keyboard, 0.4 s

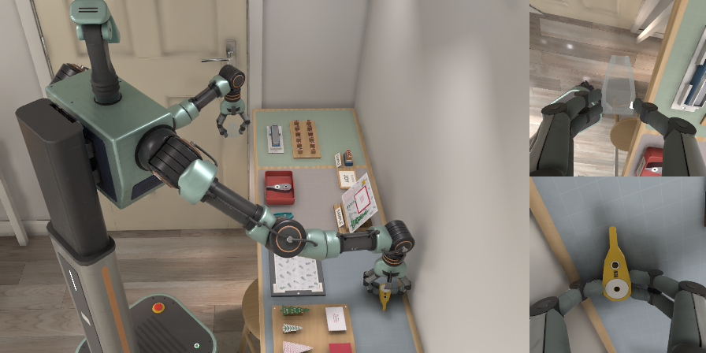R 368 1325 1000, 0 100 0, -98 0 19, 29, tips 0 -25 129, 12 21 130, -12 22 130. L -102 1248 1672, -1 100 0, 99 1 15, 39, tips 0 29 145, 12 -28 146, -12 -28 146. Base. Camera 2111, 1 66 75, 100 -1 0

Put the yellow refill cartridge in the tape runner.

R> a1 r6 x15 L> x15
